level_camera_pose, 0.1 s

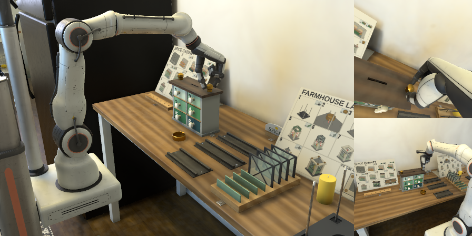R 131 459 1447, 0 100 1, 95 0 31, 14, tips 21 41 176, 22 91 177, 9 63 99, -14 59 88, -31 57 80. Base. Camera 694, -1 39 92, 100 2 0
R533615612500600501595500531014t500500500i500500500m500500500r500500500l500500500 B500500500

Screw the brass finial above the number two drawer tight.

R533615612500600500595500530017t494498500i506502500
